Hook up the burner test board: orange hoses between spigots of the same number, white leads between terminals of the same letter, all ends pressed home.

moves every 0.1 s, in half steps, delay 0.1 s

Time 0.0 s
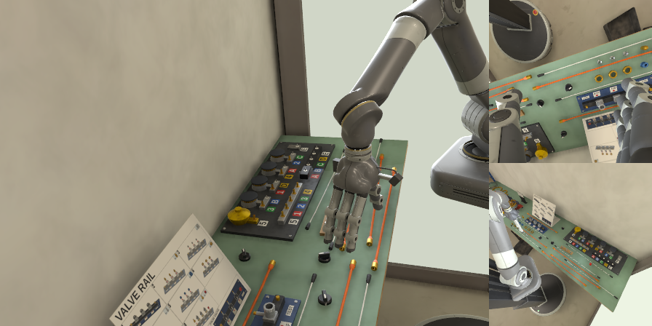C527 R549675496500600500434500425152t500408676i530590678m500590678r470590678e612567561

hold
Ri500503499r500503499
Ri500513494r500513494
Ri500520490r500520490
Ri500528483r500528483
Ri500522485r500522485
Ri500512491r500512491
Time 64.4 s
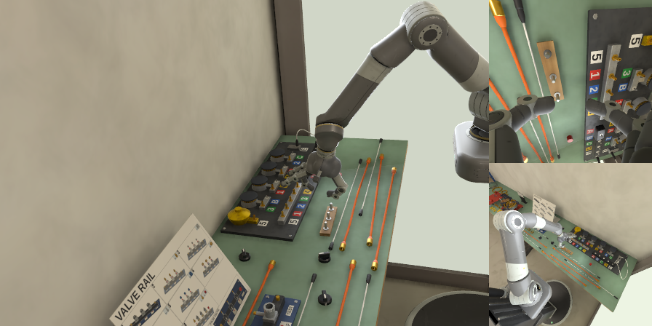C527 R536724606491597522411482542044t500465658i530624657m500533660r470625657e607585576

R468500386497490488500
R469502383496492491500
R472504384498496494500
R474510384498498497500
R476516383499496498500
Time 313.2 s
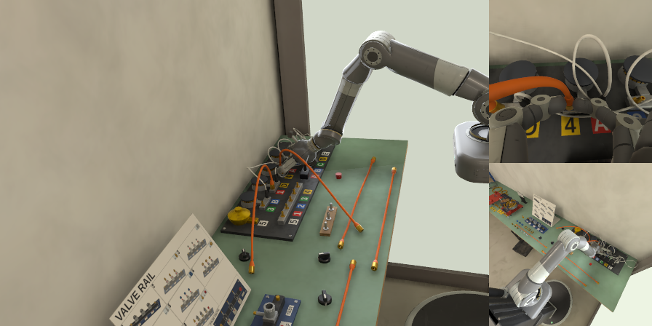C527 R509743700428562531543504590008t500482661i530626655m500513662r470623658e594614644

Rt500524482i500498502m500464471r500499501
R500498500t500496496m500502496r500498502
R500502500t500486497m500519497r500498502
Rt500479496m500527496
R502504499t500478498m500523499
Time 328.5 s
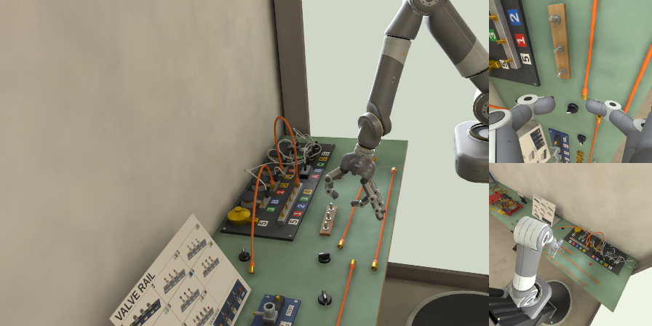C527 R556724594463593492586531460044t500465658i530625657m500533660r470624657e622572617

R508504487497504492500e497492439
R510504486499502491500e498492429
R505498482498502494500e501492427
R503498483497504495500e501496427
R505502487495504493500e501502427
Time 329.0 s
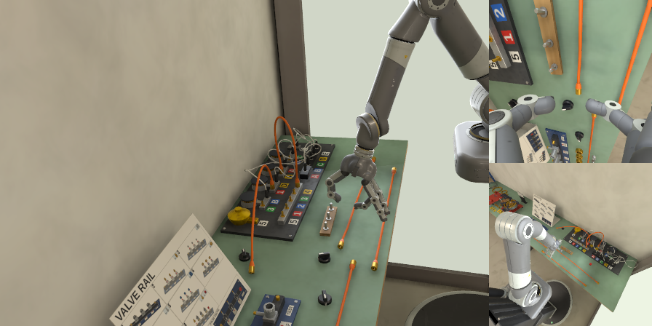C527 R557724590469594490587524456044t500465658i530625657m500533660r470625657e622570599

R506500481497504492500e505504426
R511498470498506489500
R516500460497506485500
R518502456496506483500
R518504449496508483500
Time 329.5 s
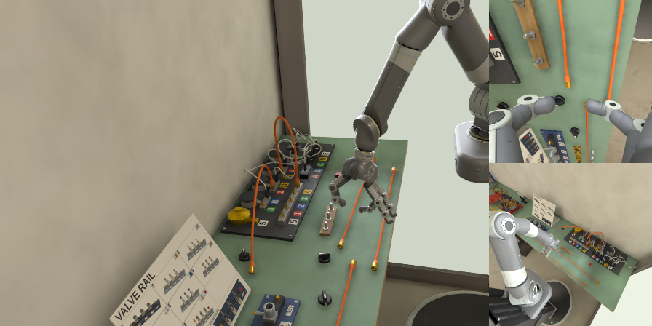C527 R561724581479597487586512451044t500465658i530625657m500533660r470625657e623571581

R530512426494508480500
R538520406494506480500
R537526409497504485500e510524426
R533526424497504492500e517526418
R526520442e518520434
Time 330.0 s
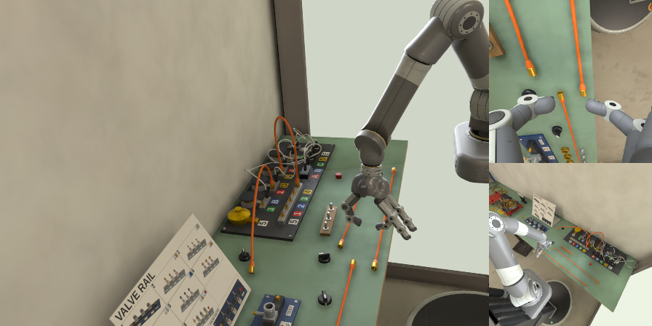C527 R570729558492598484584498445044t500465658i530625657m500533660r470625657e626577561

R517514462500500500500e514514457
R508506483e506506481
Re501502497
hold
hold
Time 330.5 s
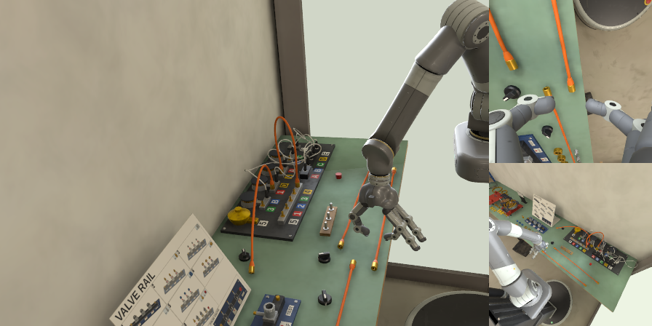C527 R572731553493598484584498445044t500465658i530625657m500533660r470625657e628579555

R498532494500498500500t500507500m500495500e484526477
R497564488500496500500e464550462
R494576485m500495500e452556472
R493574486500496500500t500504499m500495500e450552483
R495564493m500495500e458548488
